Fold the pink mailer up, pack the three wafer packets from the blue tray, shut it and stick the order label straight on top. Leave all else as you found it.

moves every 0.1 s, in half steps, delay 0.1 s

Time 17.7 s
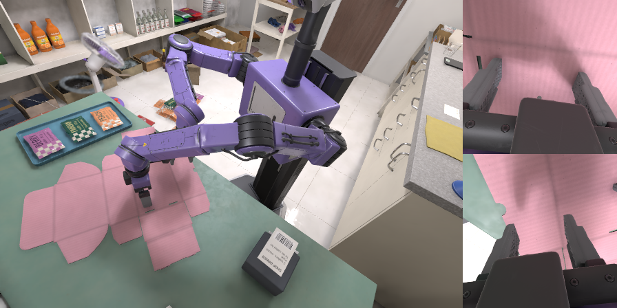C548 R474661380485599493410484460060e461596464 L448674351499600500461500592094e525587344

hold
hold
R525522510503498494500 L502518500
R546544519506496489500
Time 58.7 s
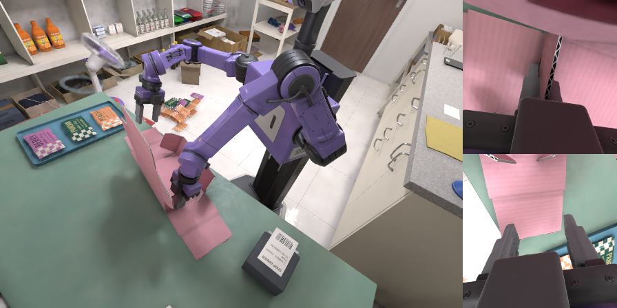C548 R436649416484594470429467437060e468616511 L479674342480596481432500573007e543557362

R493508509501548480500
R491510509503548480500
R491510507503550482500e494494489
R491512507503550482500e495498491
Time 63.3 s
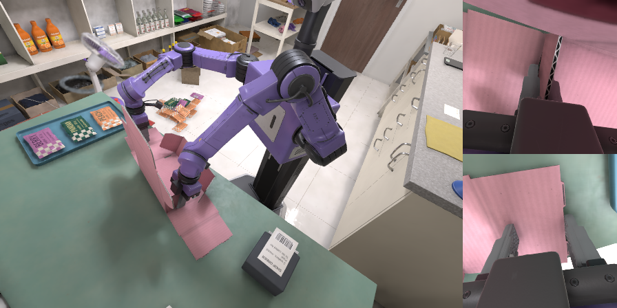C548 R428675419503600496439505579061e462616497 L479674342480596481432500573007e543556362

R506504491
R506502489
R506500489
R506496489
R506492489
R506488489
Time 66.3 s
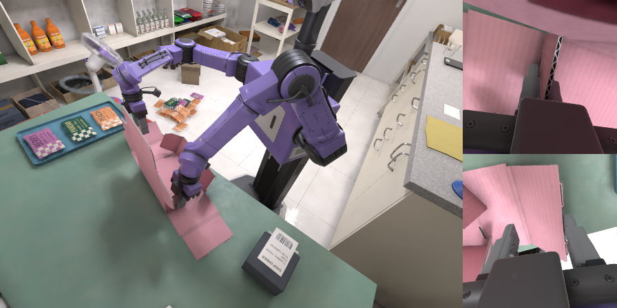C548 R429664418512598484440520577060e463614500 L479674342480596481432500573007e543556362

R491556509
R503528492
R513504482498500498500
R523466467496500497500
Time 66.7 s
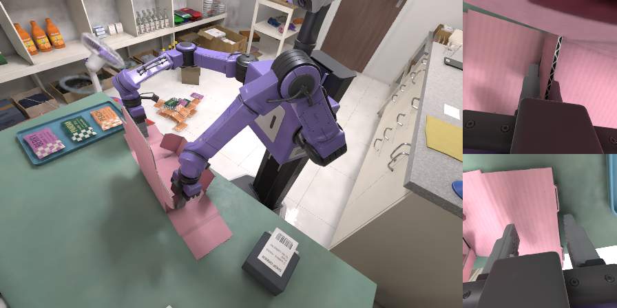C548 R427672420515597481441524577060e463618501 L479674342480596481432500573007e543556362

R529434456493500495500
R542418440489500492500
R557422422487498490500e490482472
R559458420488498488500
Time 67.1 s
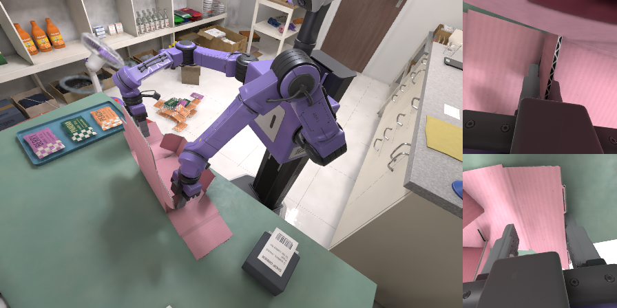C548 R431664415516596478441527576060e463615500 L479674342480596481432500573007e543556362

R552500429489498490500
R526534464
R501558496498500498500
R480564521502500500500
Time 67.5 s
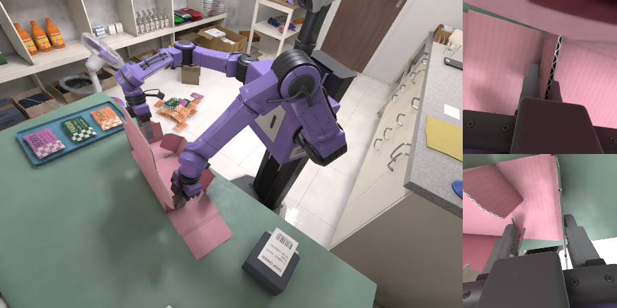C548 R439660405520594474442533574060e461615496 L479674342480596481432500573007e543557362

R475560528506500503500
R482546521
R488530510504500503500
hold
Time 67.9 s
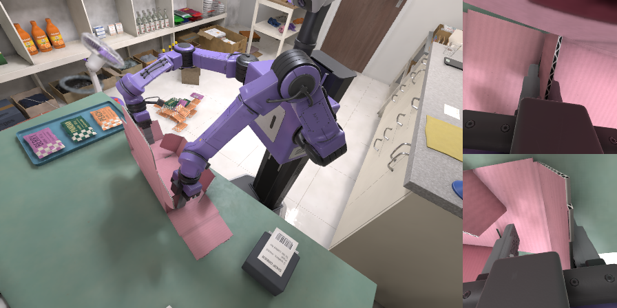C548 R436670409520595475442531575060e462617497 L479674342480596481432500573007e543556362

hold
hold
hold
R500500498500500500460 L500506502508496489500
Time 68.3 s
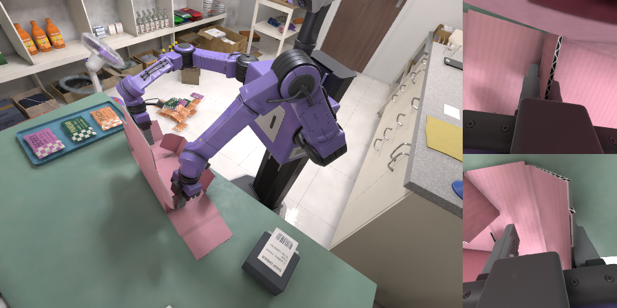C548 R436670409519595476442531575060e462618497 L479674342480596481432500573007e543556362

R500500498500500500460 L499496504518494477500
R498500498500500500460 L499486504526492464500
R498500498500500500480 L500480502531494458500
L496478497533496459500
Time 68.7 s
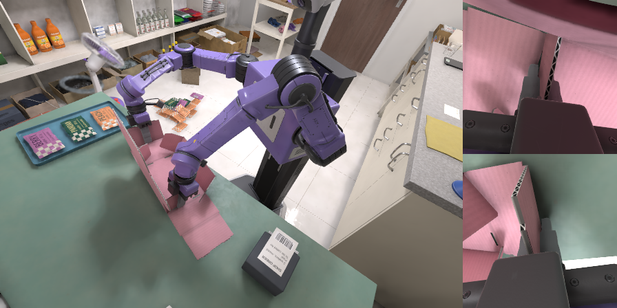C548 R436670409519595476442531575006e462618498 L479672342493599490429502571007e542558354

R500494498 L496480497531498460500
R505472495504500503500e497490493 L494484497523498471500
R510446487509500507500e494478485
R518426477516500513500e489464468 L498496498505500493500
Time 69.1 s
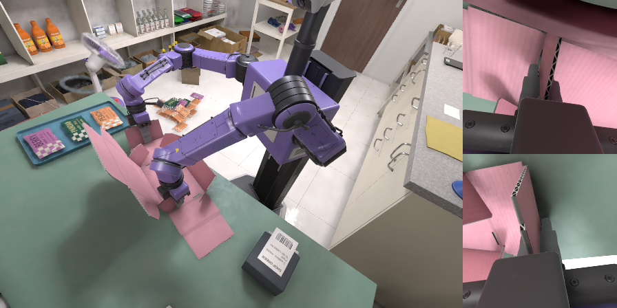C548 R436669409519595476442530575006e462617498 L478669342510599503429505570007e540563346

R525420468523500518500e487450451
R533424459527500521500e486442435
R536432451531500523500e488440423 L500500500
R541440446532500525500
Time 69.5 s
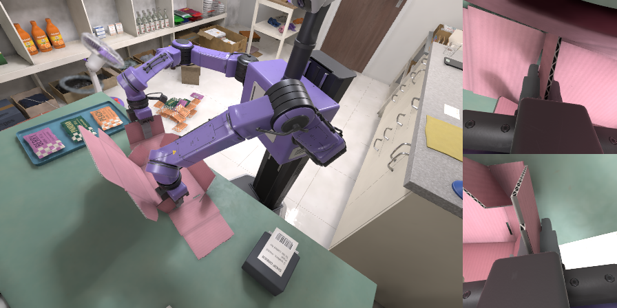C548 R440656403509599489439514578006e460609489 L478669341512599505429505570007e539565345

R543448444532500525500 L502500502498502502500
R536464453527500521500 L504506503492502511500
R528478464520500515500 L506512503482502521500
R518488475514500512500 L505516505475500530500
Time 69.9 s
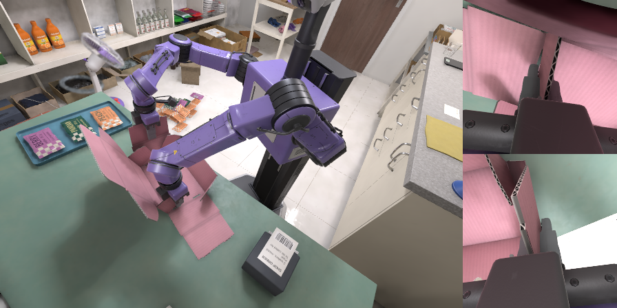C548 R445650396498600504439496579006e459601478 L479669341509599504429504570007e540564345

R515492480511500510500 L505518505470500534500e518462564
R515494482511500510500 L505520505470500536500
R515496480511500510500 L506520503472502534500
R515496480509502509500 L506524501476502526500
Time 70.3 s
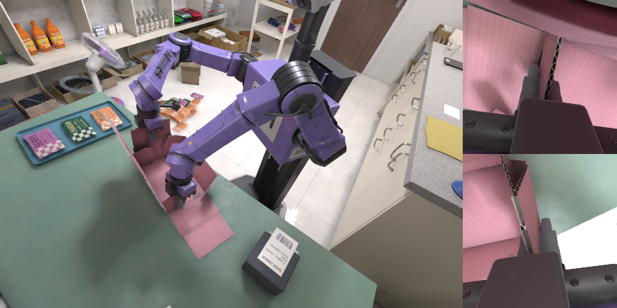C548 R448649393493599510439487578006e460597472 L479672342491599490428500570007e543558352

R513496482509500507500 L504524501483502520500
R508496487 L504522501
R503498492504500503500
R501498494
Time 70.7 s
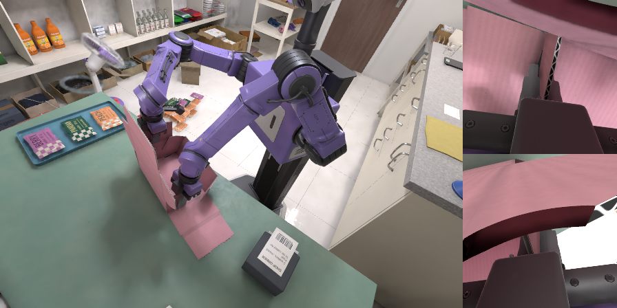C548 R450648391489598515440481578006e462595466 L479674342480596482429498570007e543556362

L502516500496500499500
hold
hold
R498500486487500490540e494520511
R500500474477498480540e491536521
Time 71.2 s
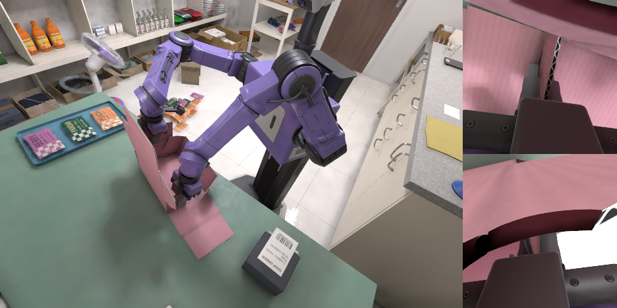C548 R450648391488598515440481578006e462594466 L479674342480596482429498570007e543556362

R501500468466496472540e487548530
R507502471462492470540e488550539
R515500482460488471539e488550549
R525500496462482474500e492548565
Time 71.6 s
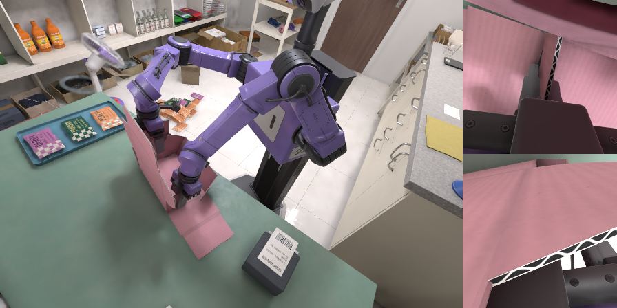C548 R451648386503600496436505577094e460602471 L479674342481596481429500570007e543556363

R535500512461476476500e494548574
R541502523463470480500e499550583
R546504530464466482500e503552583
R546506532466464486500e507548580 L502516500
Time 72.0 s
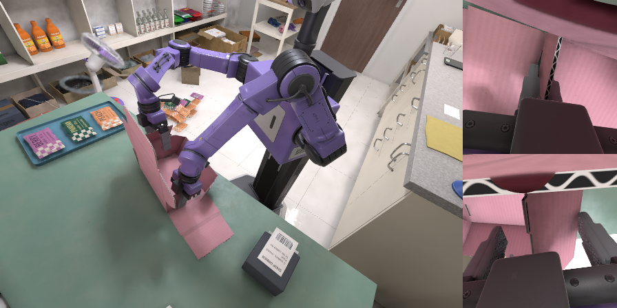C548 R456648388514597480429524566094e459607479 L479674342481596481429500570007e543556363

R544506531469460491500e511546571
R542508531471460493500
R538510530472458498500
R536514530474456500500
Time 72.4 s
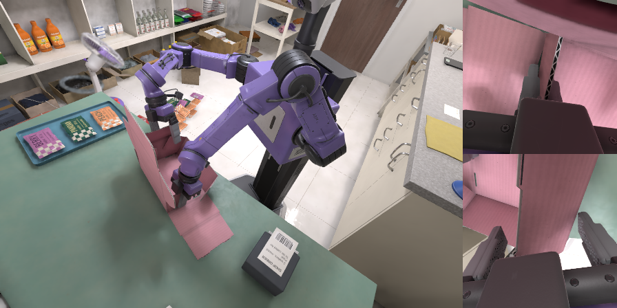C548 R462648394524591467418537543094e461615493 L480674343481596481429500571007e543557363

R532518529475454504500
R532522527477454506500
R530524527479454507500e518532541
R530526527481456505500e517532533
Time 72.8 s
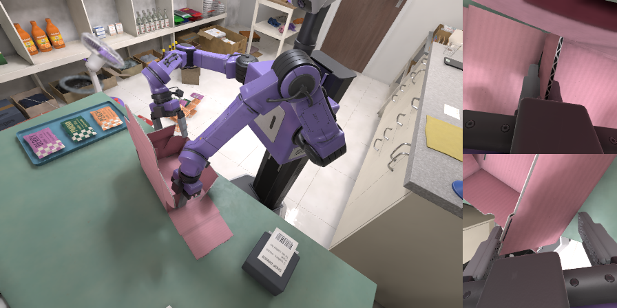C548 R467650399528588461409537517094e463619501 L480674343481596481429500571007e543557363

R518514517485468504500
R513512510
R508510503
R506510499503496496500
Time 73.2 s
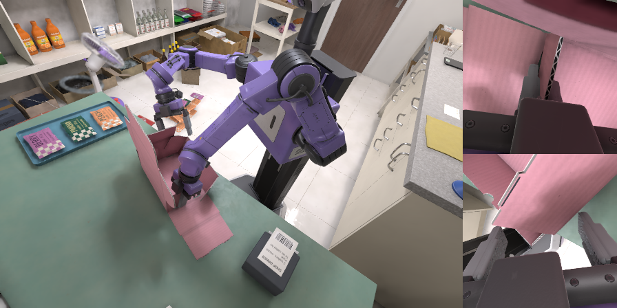C548 R469651401530586458406534502094e465622504 L480674343481596481429500571007e543556363

hold
R500502498
hold
R500502500500498502500
R501504508494486509500
